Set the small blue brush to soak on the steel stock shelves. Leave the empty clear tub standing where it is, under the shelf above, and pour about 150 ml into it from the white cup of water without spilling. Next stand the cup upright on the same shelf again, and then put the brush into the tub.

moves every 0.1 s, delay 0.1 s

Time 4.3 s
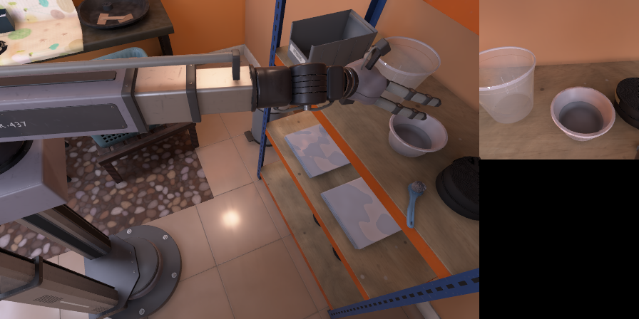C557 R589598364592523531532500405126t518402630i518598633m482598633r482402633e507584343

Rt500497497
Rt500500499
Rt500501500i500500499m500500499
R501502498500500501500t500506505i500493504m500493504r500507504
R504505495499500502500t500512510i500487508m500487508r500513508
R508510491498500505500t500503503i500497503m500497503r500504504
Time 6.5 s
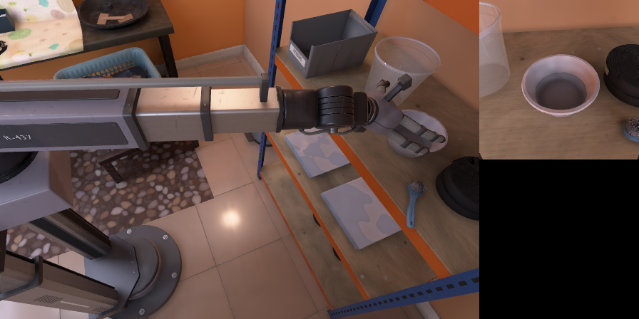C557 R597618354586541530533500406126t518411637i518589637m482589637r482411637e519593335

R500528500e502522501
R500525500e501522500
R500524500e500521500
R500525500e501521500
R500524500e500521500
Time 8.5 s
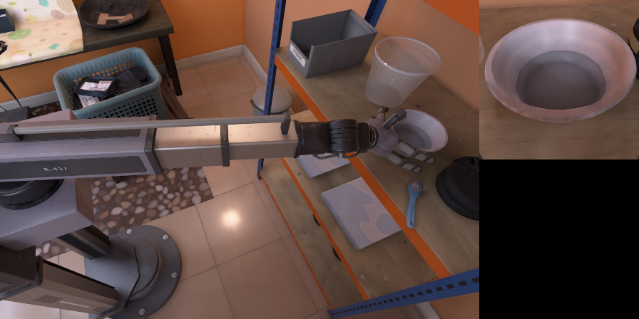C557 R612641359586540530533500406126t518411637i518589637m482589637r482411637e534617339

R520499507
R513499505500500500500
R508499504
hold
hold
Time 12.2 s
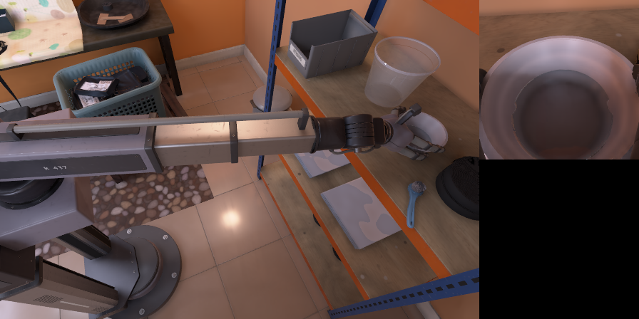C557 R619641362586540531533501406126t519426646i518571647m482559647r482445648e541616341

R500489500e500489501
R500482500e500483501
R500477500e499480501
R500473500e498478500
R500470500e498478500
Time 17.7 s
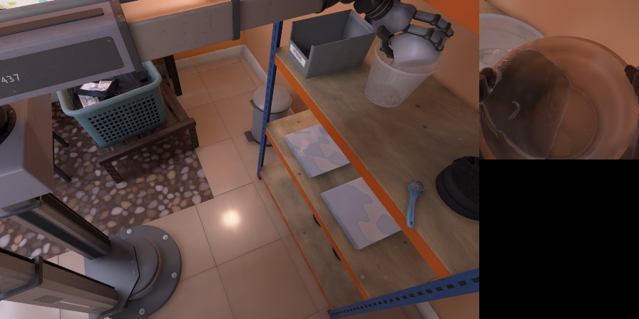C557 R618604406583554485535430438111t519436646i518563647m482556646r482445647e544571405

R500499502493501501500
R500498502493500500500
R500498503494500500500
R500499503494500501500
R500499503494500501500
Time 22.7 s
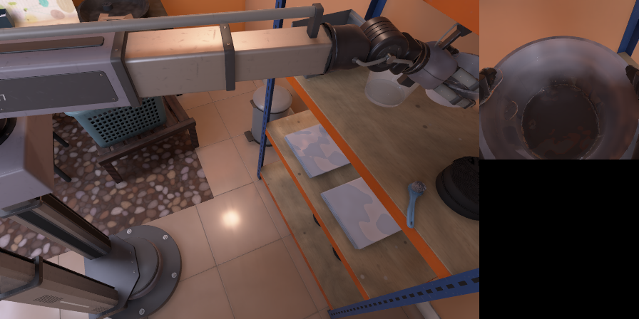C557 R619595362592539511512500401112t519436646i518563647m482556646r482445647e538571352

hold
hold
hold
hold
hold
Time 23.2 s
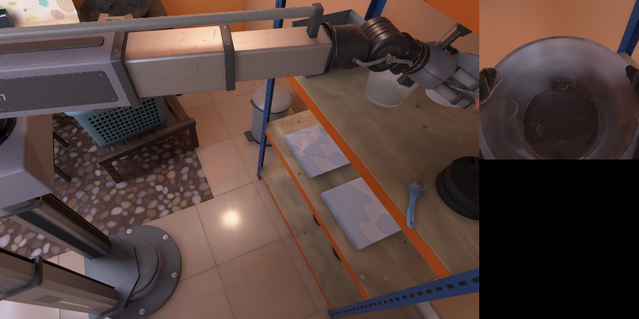C557 R619595362592539511512500401112t519436646i518563647m482556646r482445647e538571352

hold
hold
hold
hold
hold
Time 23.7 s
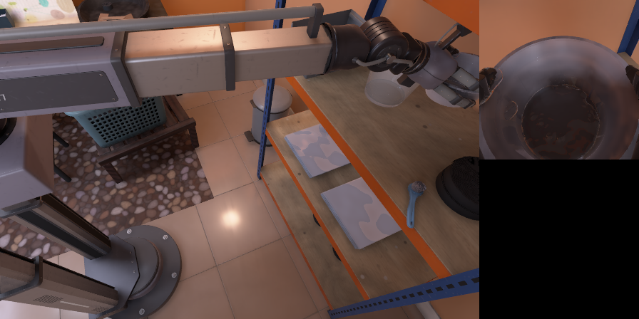C557 R619595362592539511512500401112t519436646i518563647m482556646r482445647e538571352

hold
hold
hold
hold
hold
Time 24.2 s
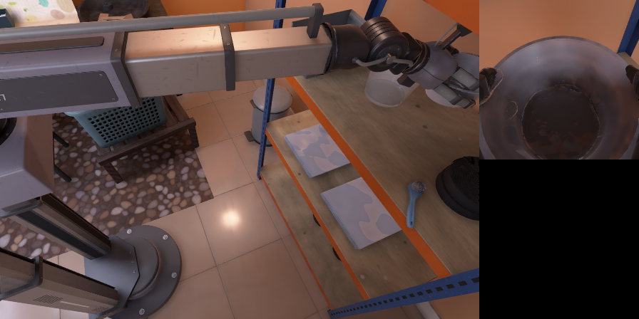C557 R619595362592539511512500401112t519436646i518563647m482556646r482445647e538571352

hold
hold
hold
hold
hold
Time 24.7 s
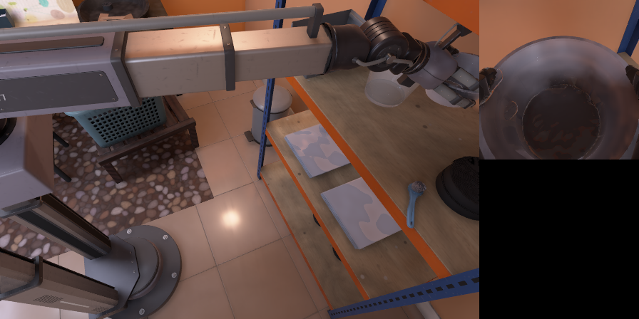C557 R619595362592539511512500401112t519436646i518563647m482556646r482445647e538571352

hold
hold
hold
hold
hold
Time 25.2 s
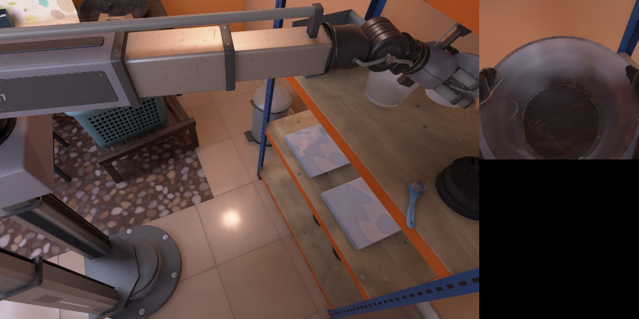C557 R619595362592539511512500401112t519436646i518563647m482556646r482445647e538571352

hold
hold
hold
hold
hold
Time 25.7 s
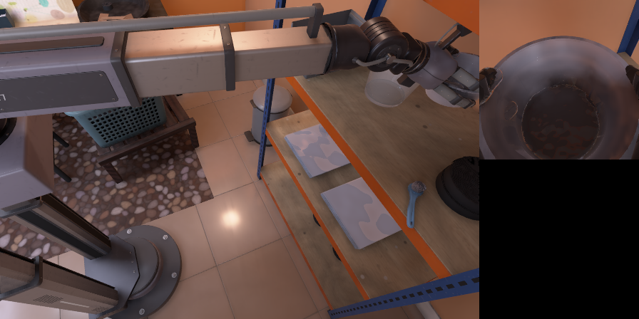C557 R619595362592539511512500401112t519436646i518563647m482556646r482445647e538571352

hold
hold
hold
hold
hold
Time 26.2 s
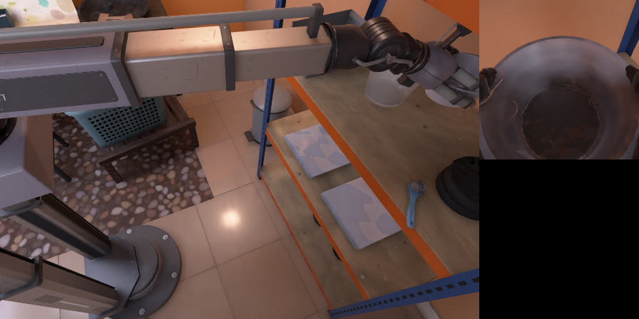C557 R619595362592539511512500401112t519436646i518563647m482556646r482445647e538571352

hold
hold
hold
hold
R500501500
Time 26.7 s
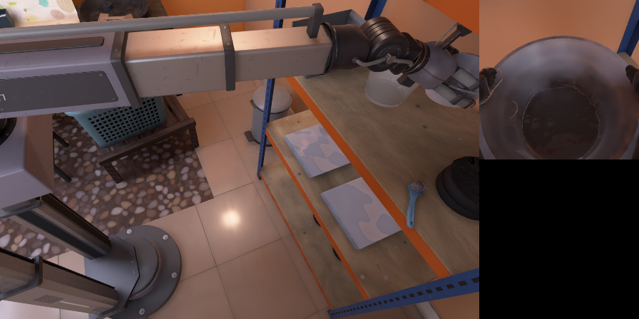C557 R619595362592539511512500401112t519436646i518563647m482556646r482445647e538571352

R500506500e500506499
R500512500e500513499
R500518500e500518499
R500523500e501520499
R500528500e502522500
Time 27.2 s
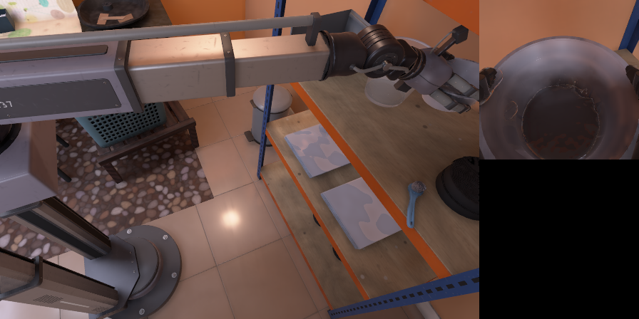C557 R619601362591539511512500401112t519436646i518563647m482556646r482445647e538579352

R500527500e501522500
R500525500e501521500
R500524500501500498500e500522499
R500524500e500522499
R500524500e500521500
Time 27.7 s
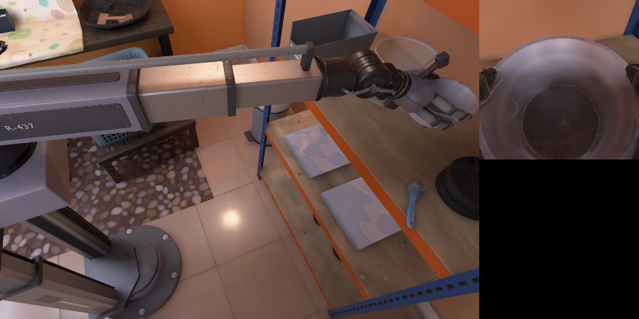C557 R619615362591540511512500401112t519436646i518563647m482556646r482445647e539591352

R500526500e500522500
R500525500e500522500
R500524500e500522500
R500524500e500522500
R500525500e500521500
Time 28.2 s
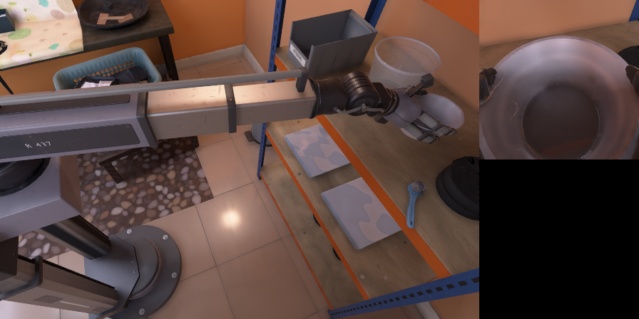C557 R619627362591540511512500401112t519436646i518563647m482556646r482445647e539604352

R500524500e500521500
R500523500e500521500
R499522500e499522500
R500517500e498520500
R500510500e499513500
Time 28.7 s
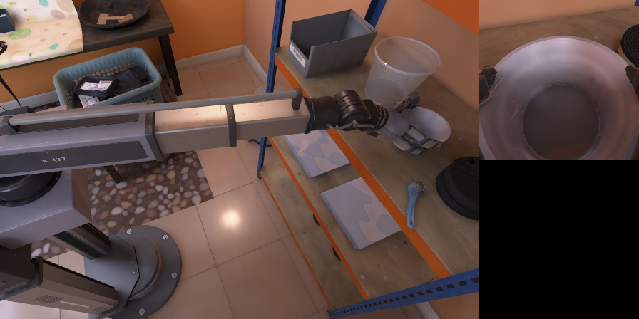C557 R619639362591539511512500401112t519436646i518563647m482556646r482445647e538616352

hold
hold
hold
hold
R500500500500500500500
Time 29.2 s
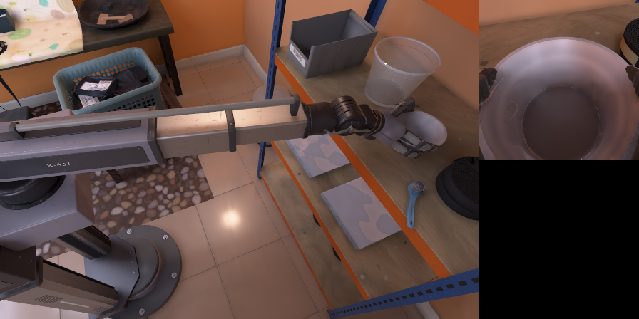C557 R619640362592538511512501401112t520436647i518563647m482556646r482445646e538617352

hold
hold
hold
Rt499508501i500489502m500485501r500515500
Rt500503501i500496501m500494501r500506501
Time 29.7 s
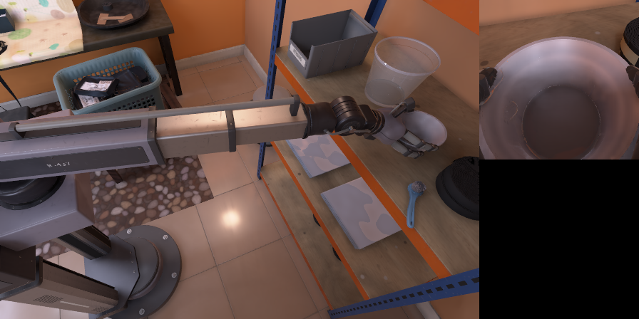C557 R619640362592538511512501401112t520436647i518564647m482556646r482445646e538617352

Rt500499500i500501500m500501500r500499500
Rt500499500m500501500r500499500
Rt500499500i500501500m500502500r500499500
Rt500498500i500501500m500502500r500499500
Rt499496500i500504501m500506500r500495500
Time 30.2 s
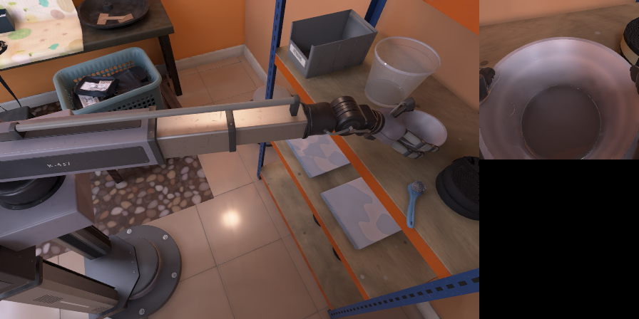C557 R619640362592538511512501401118t520433646i518567646m482559646r482442646e538617352

Rt499493500i500511499m500513500r500484500
Rt498489498i500517494m500517498r500478497
Rt498482492i500522488m500518495r500480494
Rt498482488i500518488m500517492r500485492
Rt499488491i500509493
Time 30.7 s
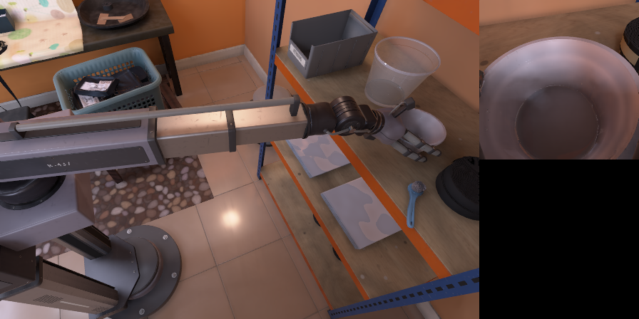C557 R619640362592538511512501401126t518417642i518587639m482579643r482419643e538617352

Rt500497497i500500499r500495496
Rt501502502i500496502
Ri500496502m500501499
Ri500497502
hold
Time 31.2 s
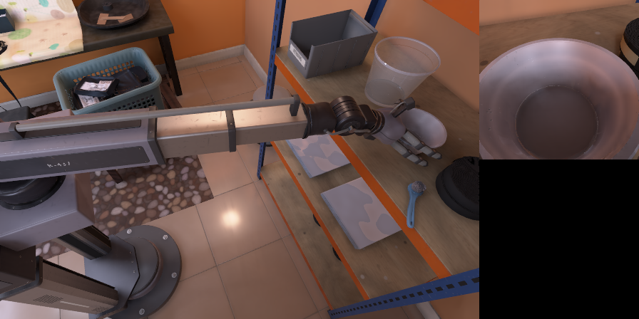C557 R619640362592538511512501401126t518411638i518589637m482588638r482412638e538617352

hold
hold
hold
R500500500499500500500
hold
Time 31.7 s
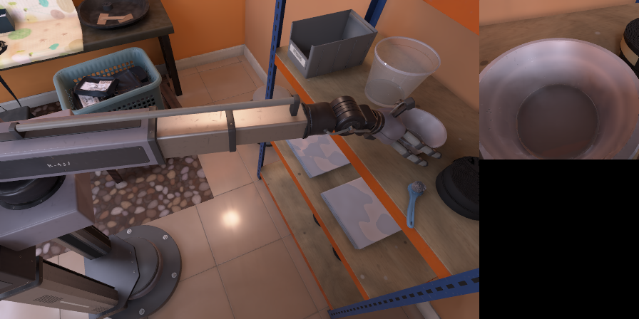C557 R619640362592538511512500401126t519412638i518588638m482588638r482412638e538617352

hold
R494500499
R487500497
R477500494
R471500493501500500500
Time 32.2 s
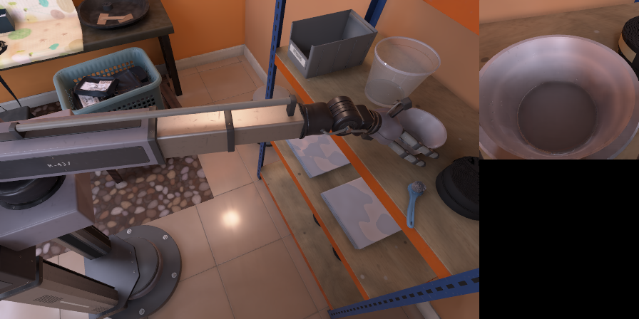C557 R615640362592538511512500401126t519412638i518588638m482588638r482412638e532617351

R474500495
R483500497
R493501498
hold
R500500500
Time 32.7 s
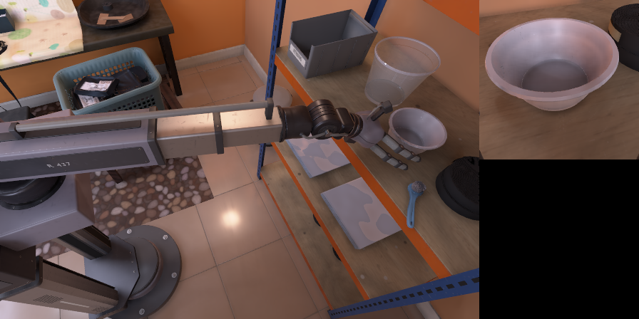C557 R605640360592538511512501401126t519412638i518588638m482588638r482412638e524617350

hold
hold
hold
R500499500
R500493500e500493500
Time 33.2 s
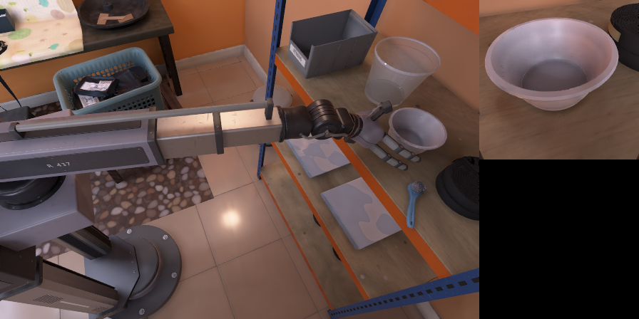C557 R605640360592538511512501401126t519412638i518588638m482588638r482412638e524617350

R500485500e501484500
R500478500e500479500
R500473500e499478500
R500472500e499478500
R500474500e499478500
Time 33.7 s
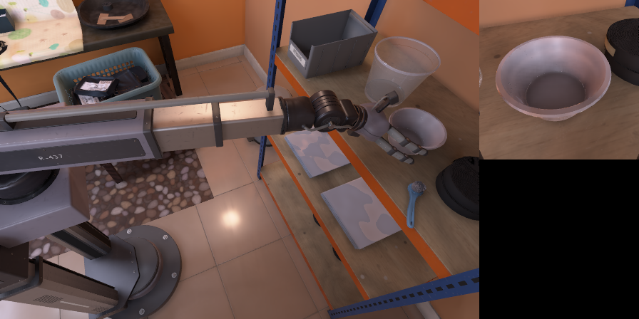C557 R605630360592537511512501401126t519412638i518588638m482588638r482412638e524606350

R500476500e500479500
R500475500e500479500
R500476500e500479500
R500477500e500479500
R500480500e501479500
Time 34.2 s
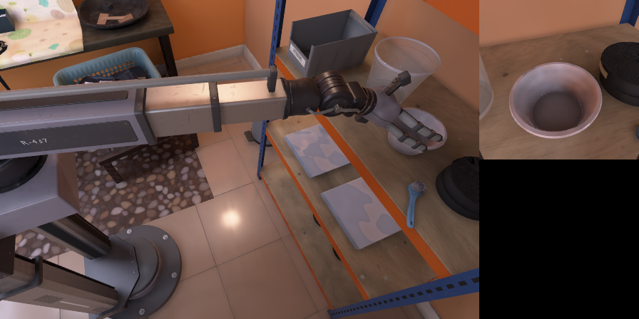C557 R605617360592537511512501401126t519412638i518588638m482588638r482412638e524594350

R500486500e502483500
Re501492500
hold
hold
hold
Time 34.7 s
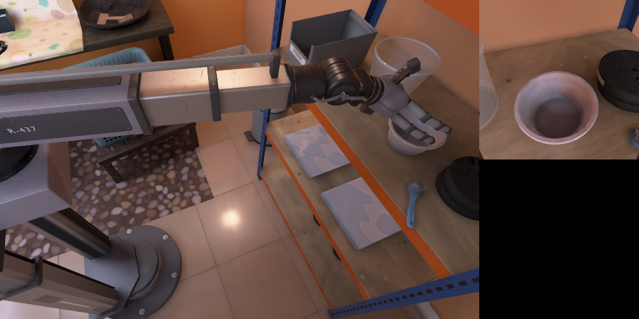C557 R605613360592538511512501401126t519412638i518588638m482588638r482412638e524589350

hold
Rt500501501i500499501m500499501r500501501
Rt500505503i500496503m500495503r500505503
Rt500510506i500491506m500490506r500510506
Rt500512508i500488508m500488508r500512508
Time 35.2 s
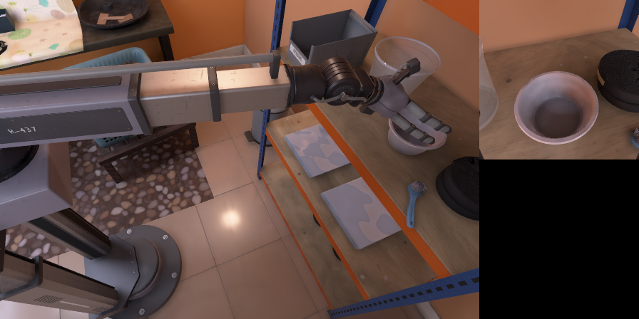C557 R605613360592538511512501401126t519415640i518586639m482586639r482414639e524589350

Rt500510505i500490506m500490506r500510506
Rt500505503i500493504
Rt500502501
hold
Rt500501500m500498500r500502500
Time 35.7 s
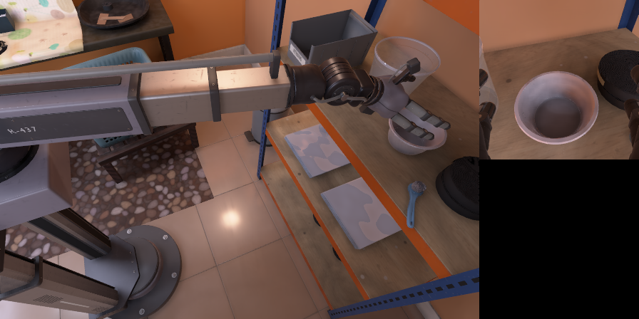C557 R605613360592538511512501401126t519426647i518574646m482575646r482425646e524589350

R500500499498499500500t500506500i500494500m500493501r500507501
R499501497494497500500t500512500i500488500m500488500r500512500
R497503494487494500500t500511500i500489500m500488500r500512500
R495504491481491500500t500509500i500489500m500489500r500511500
R494505488476489499500t500506500i500489500m500489500r500512500
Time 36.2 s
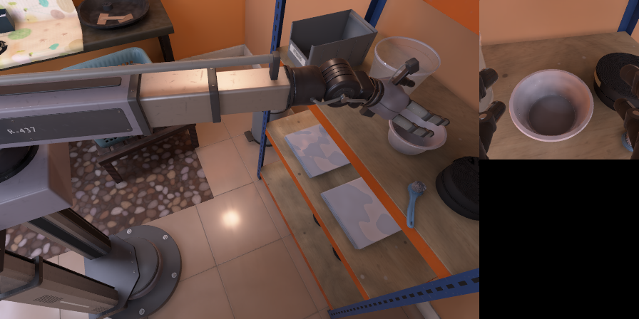C557 R604614358591540512519487403108t519438647i518562647m482561647r482439647e523589347

R494506487474488499500t500505500i500489500m500488500r500512500
R494507487473487500500t500505500i500489500m500489500r500511500
R494507488473486499500t500507500i500489499m500488497r500512496
R495506487473486499500t500508499i500489494m500488491r500512491
R495506487473486499500t500509500i500488489m500487487r500513487
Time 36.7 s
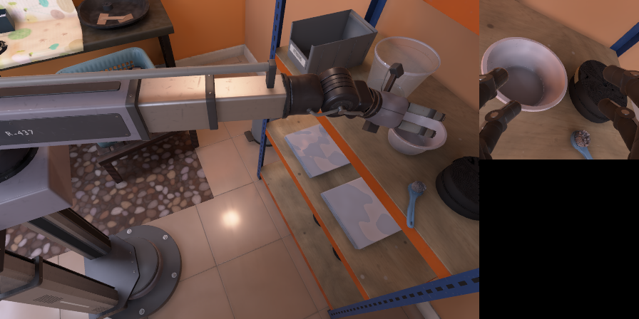C557 R601617351588546513540443428082t519448647i518546646m482544645r482457645e522589341

R495507487473486500500t500509497i500488485m500488487r500511487
R495507487474486500500t500509494i500489489m500489492r500510492
R496506487474485500500t500509490i500490494m500490496r500510496
R496506486474484500500t500510487i500492498r500503499
R496507486474484499500t500511490i500495500r500504500
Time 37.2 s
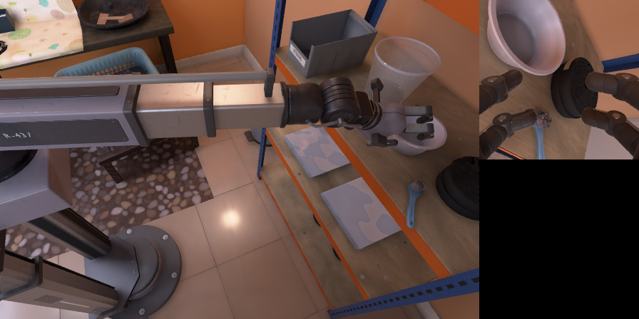C557 R598621344585552512553419477049t518463639i518527631m482526631r482474631e521589335

R496508486473484499500t500509494i500497500
R497507487474484500500t500507498
R498506487475484501500t500506499
R498506486475483501500t500497502i500496499m500496499r500504499
R498507486475483500500t500502500i500499500m500499500r500501500
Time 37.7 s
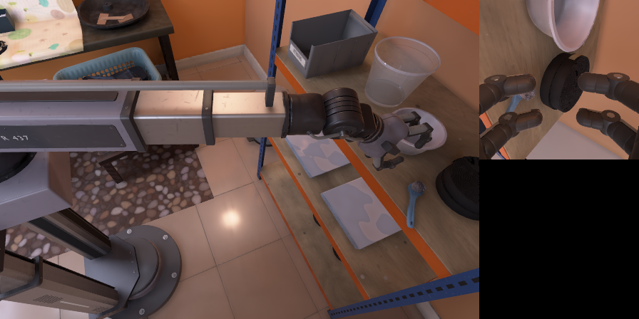C557 R596625336581558511552422534032t518476631i518523631m482523631r482477631e521589329

R498508486475482500500
R499507487476482501500m500502500
R499506487476482501500i500501500r500499500
R499507486476482501500m500501500
R499507486477482501500
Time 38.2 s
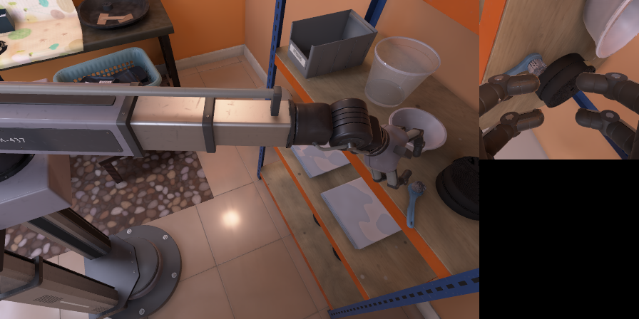C557 R595628329576564509533450580030t518477631i518522631m482523630r482477631e523589324

R500507486477481501500
R501507486477481501500
R501507487477481502500
R502508487477480502500
R503508487477480502500
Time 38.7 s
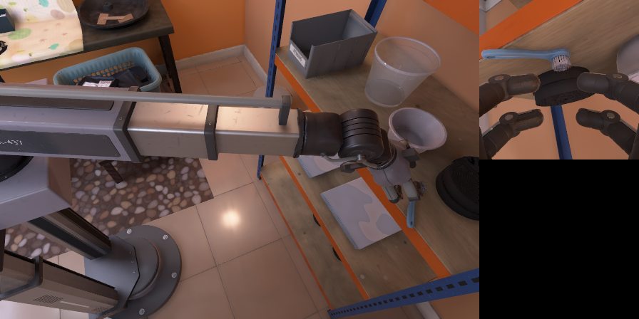C557 R595632321570571506500491600030t518477631i518523631m482523630r482477631e527589319

R503508487477480503500
R504507488477480504500
R505507488479480504500
R506507488479479505500
R506507488479479506500
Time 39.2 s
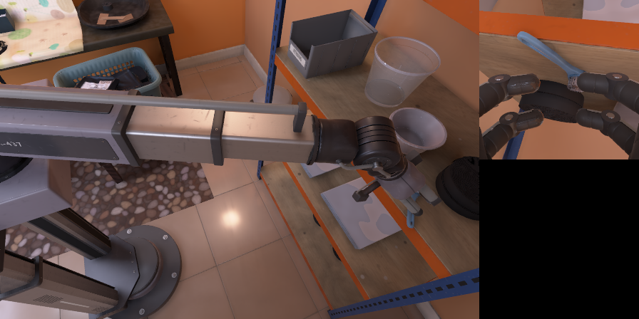C557 R596637314564577501462530588030t518477631i518523631m482523630r482477631e533589315

R507507488479478506500
R507507489480479506500
R506507489482480506500
R505505492486483505500
R504504494491488503500
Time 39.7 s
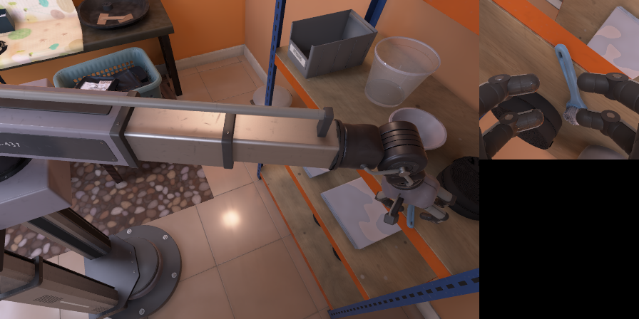C557 R599640307554584495429549551030t518477631i518523631m482523630r482477631e542589313

R502502497495494501500
hold
hold
hold
R501503500501500503500
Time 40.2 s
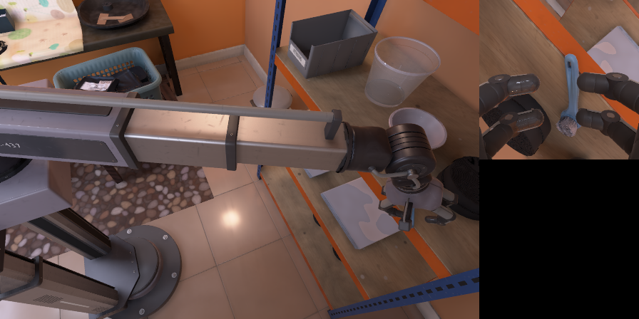C557 R600641306553584494424551542030t518477631i518523631m482523630r482477631e543589313

R503506501501499506500
R505509503501499510500
R505512504501499513500
R504512503501499515500
R503511501501499515500
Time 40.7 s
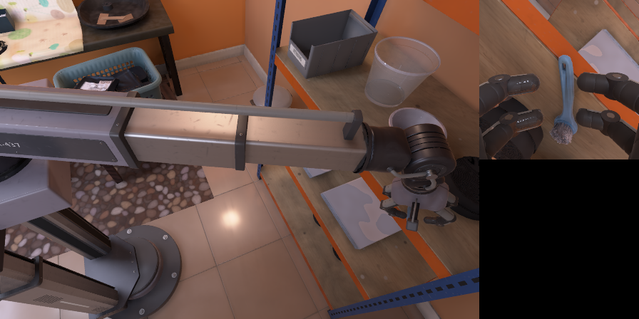C557 R602646307539592496417537541030t518477631i518523631m482523630r482477631e555589312

R503509500501500515500
R502508500501500515500
R502506500501500516500
R502504500501500515500
R501502500501500512500
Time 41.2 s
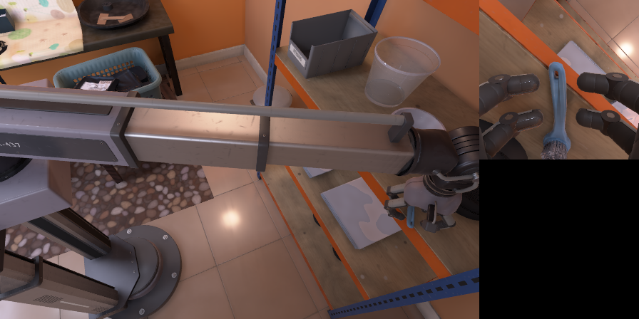C557 R602650308510599499410510542030t518477631i518523631m482523630r482477631e572589311

R500501500501500509500
hold
hold
hold
hold
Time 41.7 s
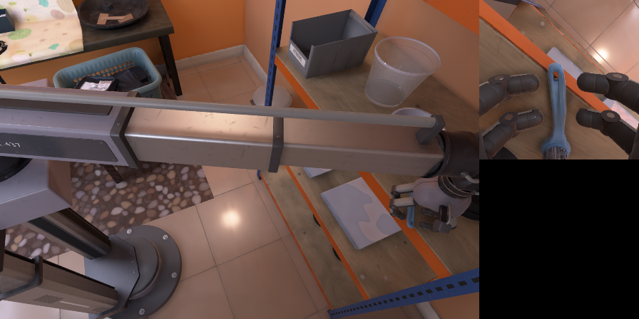C557 R602650308500600501409500542030t518477631i518523631m482523630r482477631e577589310

hold
R501501500
R500502500
R500503500
R500503500
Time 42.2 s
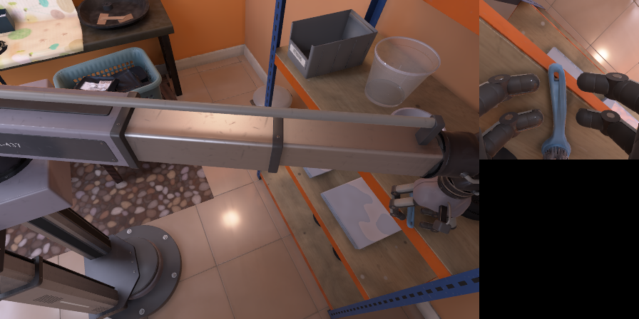C557 R602651308500600500409500542030t518477631i518523631m482523630r482477631e577590310

R500504500
R500504500
R500504500
R500504500
R500500500
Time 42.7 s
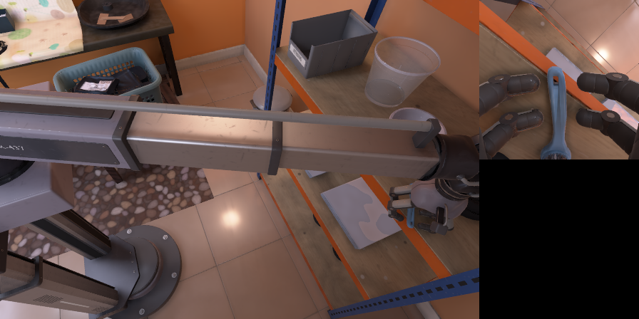C557 R602653308500600500409500542030t518477630i518523631m482523630r482477630e577592310

Rm500500501r500500501
hold
Rt500500501
hold
Rt500502500i500498500m500499500r500501500
